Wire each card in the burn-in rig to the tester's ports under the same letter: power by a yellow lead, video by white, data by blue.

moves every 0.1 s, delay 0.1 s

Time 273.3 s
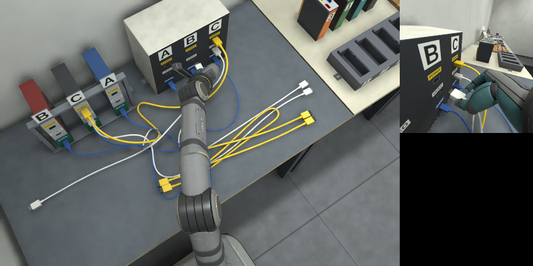C568 R502750404467579552585501553006t515526604i513552605m506538552e500700287

R496513510501501500500t499517494i503483494
R497506506t499512497i500488496
Ri495488495
Rt503512496
Rt503513496i500488496
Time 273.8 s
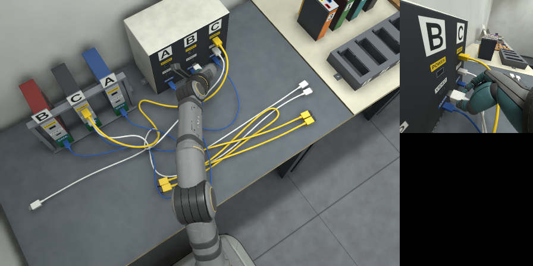C568 R501756408469579553586500552008t512525604i514553605m506538552e497704291

hold
hold
hold
R499498501498498499500
R498497502496497498500
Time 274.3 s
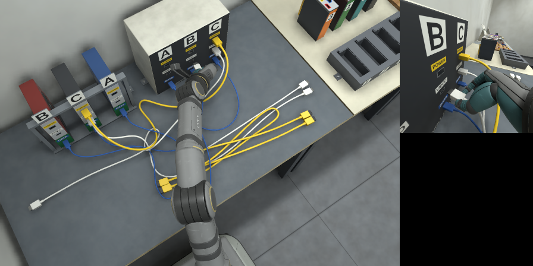C568 R500757408468579553586500552008t515525604i513553605m506538552e497704291

R497496503494496497500
R498496503494496497500
R498497503
R499499502497498498500
hold
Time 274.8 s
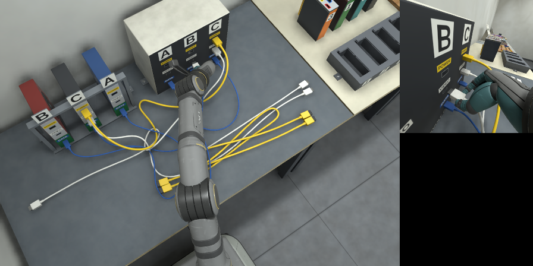C568 R500755408469583546583500555008t515525604i513553605m506538552e499706293

R500499500
R501499500500500500500
Rt499513496i502488496
R500500501501499500500
R499501502501498499500
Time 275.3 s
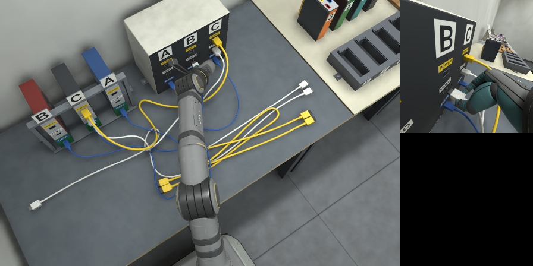C568 R500755409469584545583500556008t514525604i513553605m506538552e500706293

R498501503501497499500
R498500504501497499500
R497500505
R497500505500498499500
R497500505
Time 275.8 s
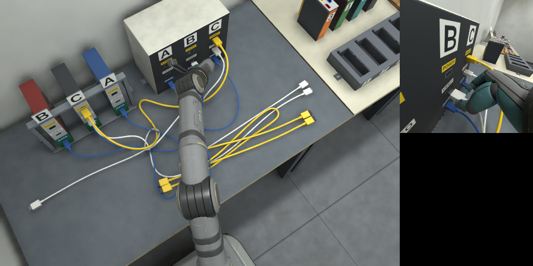C568 R499756410469584545581499558008t514525604i513553605m506538552e500706294

R497500505
R497500504500500500500
Rt501514495i502487495
Rt502517494i503484494
Rt503520493i504481493
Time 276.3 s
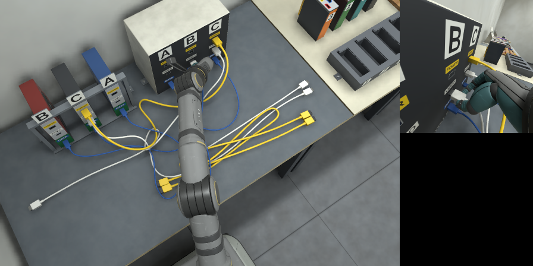C568 R498756411469584545581498559007t513526604i513553605m506538552e500708295

Rt503522491i504478491
Rt503525490i503476489
Rt504526488i503473486
R497500501t504530486i504470484
R496500501t505532484i505468482
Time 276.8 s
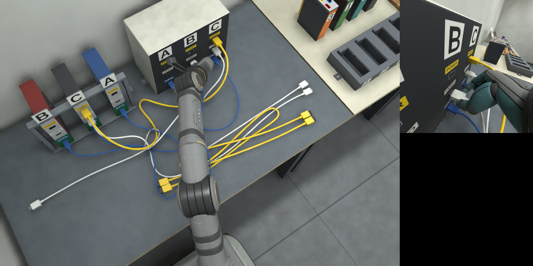C568 R498756411469584545581498559006t513527604i514553605m506538552e500708295

R495500501t506533483i507468482
R494500501
R492500502
R492500504
R492500505
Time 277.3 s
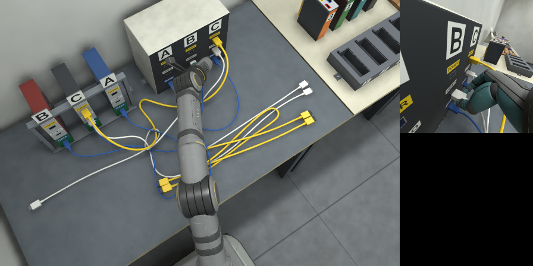C568 R497755411469584545581498559006t513527604i513553605m506538552e499708295

R492499506
hold
hold
R494502505
R494505505
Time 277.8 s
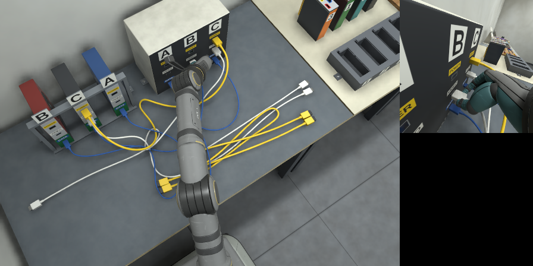C568 R497755412470584545581498558006t513527604i513553605m506538552e499709296

R494506505
hold
hold
R493499504
R493497503
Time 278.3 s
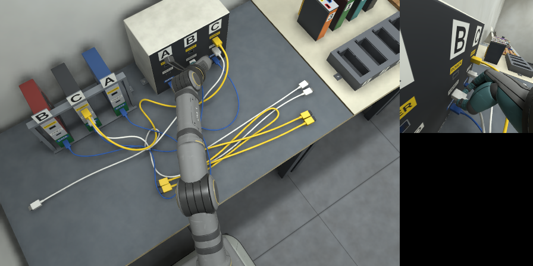C568 R497756412470584545581498558006t513527604i513553605m506538552e499710297

R494497503
R494500503
R495502503
R495505503
hold
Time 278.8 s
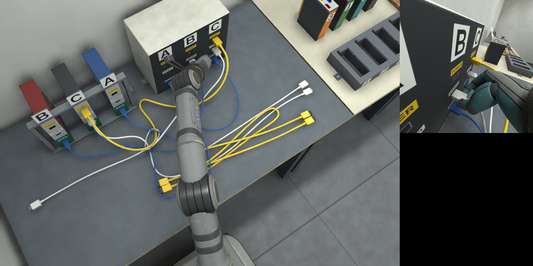C568 R497755412470584545581498558006t513527604i513553605m506538552e499710297

hold
R494502502
R494500502
R495500502
R496500501
R499500500
R502500498
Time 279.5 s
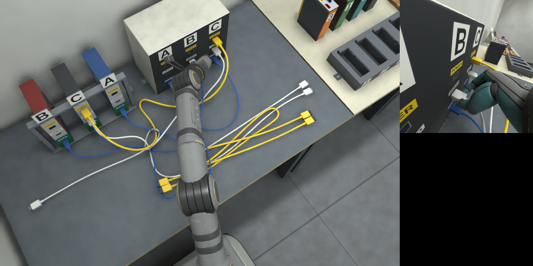C568 R497756412469584545581498559006t513527604i513553605m506538552e499710297

hold
hold
hold
Rt503527488i505473487
Rt502520492i504480492m500500499
Rt502518493i503481493
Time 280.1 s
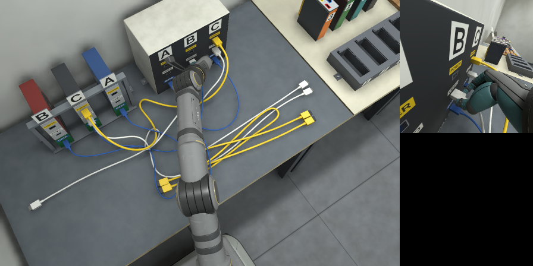C568 R497756412469584545581498559006t515527604i513553605m506538552e499709296

Rt500510497i500490497
Rt499500500i497499499m500500501
Rt499499500i499500500m500500501
Rt500499500i500501500
Rt500499500i500501500
Rt500498500i500502500
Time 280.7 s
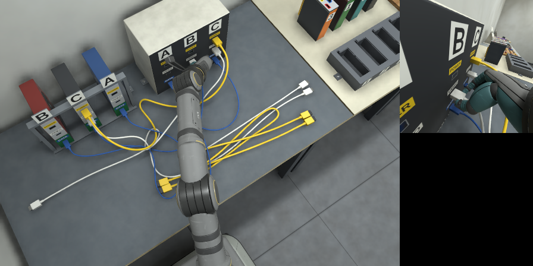C568 R497756412469584545581498559010t515524604i513556605m506538552e499709296

Rt499493500i500505500m500499504
Rt499494500i500505500m500498506
Rt499496500i500503500m500499507
Rt499499500i499500500m500500505
Ri500499500m500500504
R501499500
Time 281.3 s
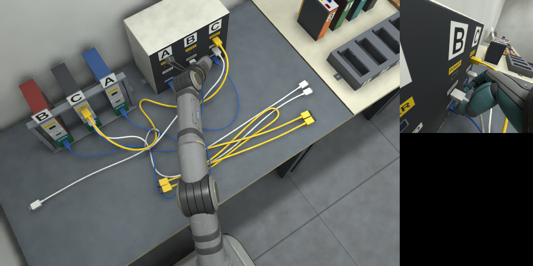C568 R497756412469584545581498559017t514519604i513560605m506536559e499709296

R502496498
R504492495m500500501
R506485490
R509477484
R509467480500499500500
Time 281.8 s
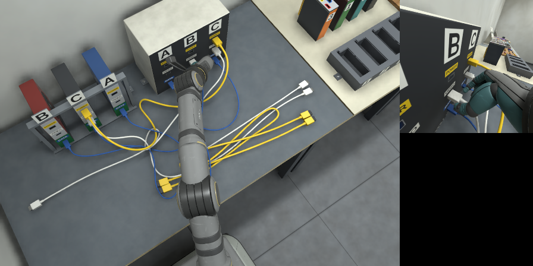C568 R498753410469584545581498559017t513519604i513560605m506536562e500707295

R506459479500497500500
R498455479500494500500
R489455479500491501500
R477462476500488501500
R467473471501485501500
